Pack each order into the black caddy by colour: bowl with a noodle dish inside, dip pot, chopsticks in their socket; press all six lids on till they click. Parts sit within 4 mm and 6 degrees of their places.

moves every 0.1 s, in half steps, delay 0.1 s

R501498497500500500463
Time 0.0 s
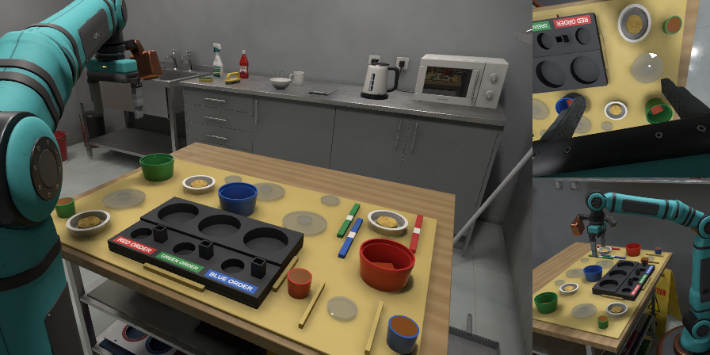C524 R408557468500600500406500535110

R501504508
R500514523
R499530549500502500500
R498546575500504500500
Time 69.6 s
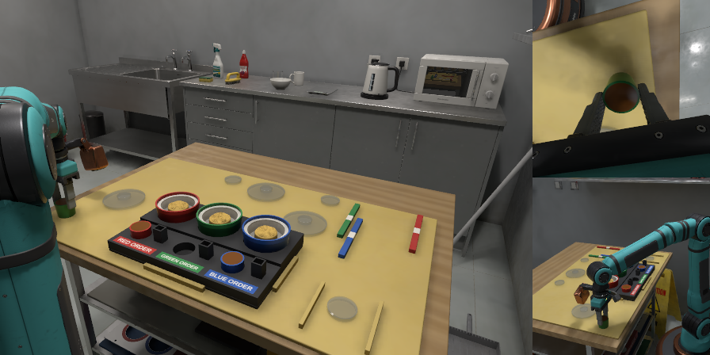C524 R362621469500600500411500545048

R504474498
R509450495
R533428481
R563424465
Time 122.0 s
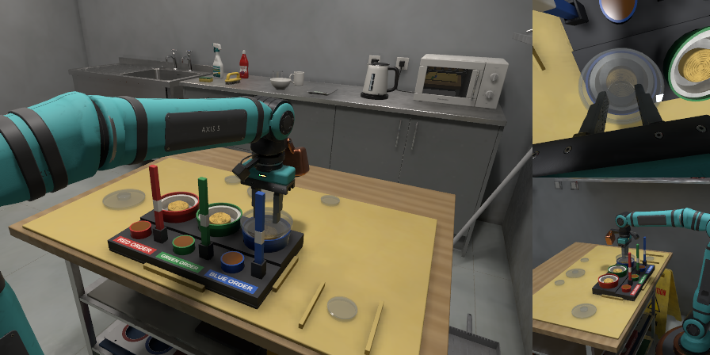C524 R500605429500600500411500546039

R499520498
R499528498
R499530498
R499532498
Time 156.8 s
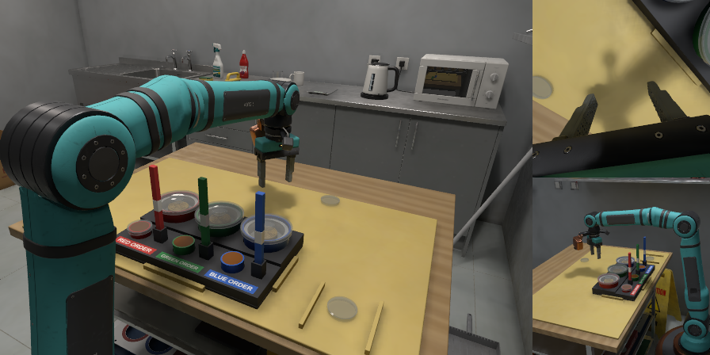C524 R509605476499600500412500453073

R626526557498506499500
R624526556
R623528558500506500500
R619532557501504498500
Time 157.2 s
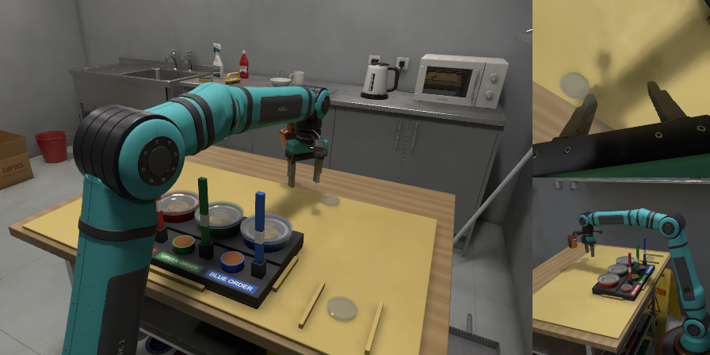C524 R530609486499600499410499456073

R611538552501506498500
R588542539
R561544526501506498500
R531530514
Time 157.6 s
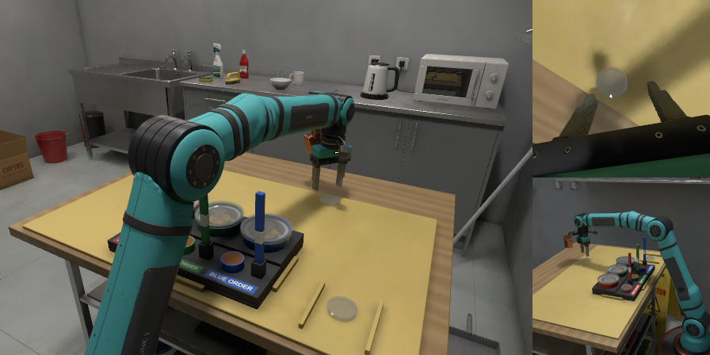C524 R547616494499600500409499458073

hold
hold
hold
hold
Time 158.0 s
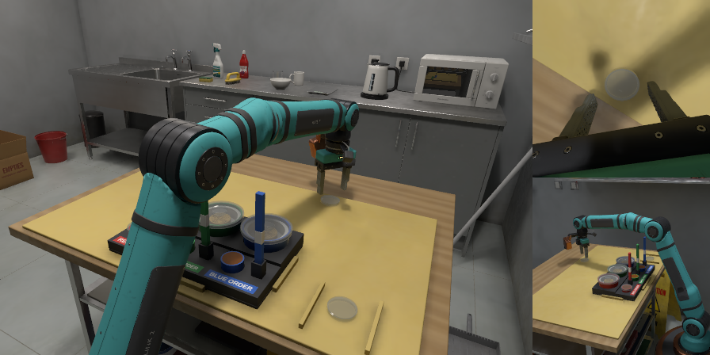C524 R550619495500600500408500460073

hold
hold
R496496500
hold
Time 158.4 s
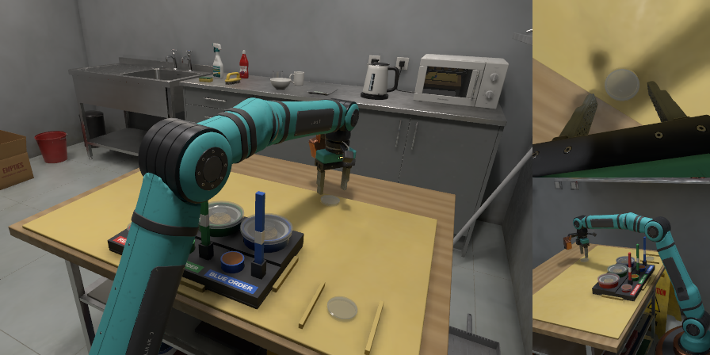C524 R550619495500600500408500460073

hold
hold
hold
R496510498
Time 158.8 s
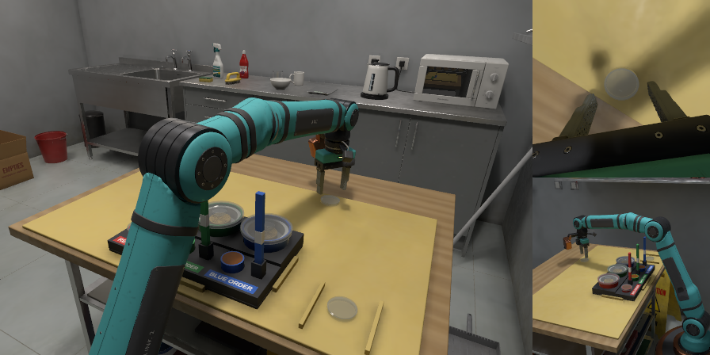C524 R550619495500600500408500460073

R496524498
R496536498
R498540499
R498534499
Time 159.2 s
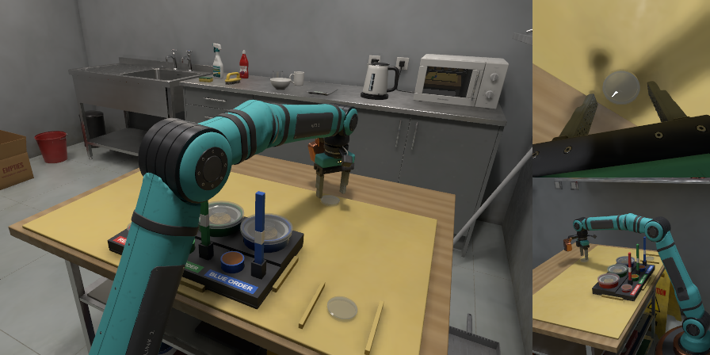C524 R550623495500600500408500460073

R498528499
hold
R496506498
hold
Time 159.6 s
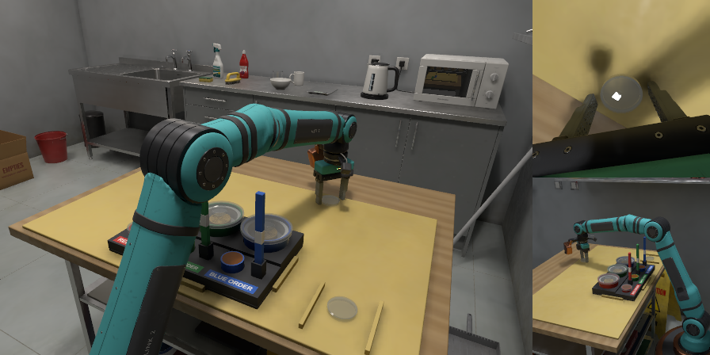C524 R550628495500600500408500460073

R496498498500500500482
hold
R498496499
hold
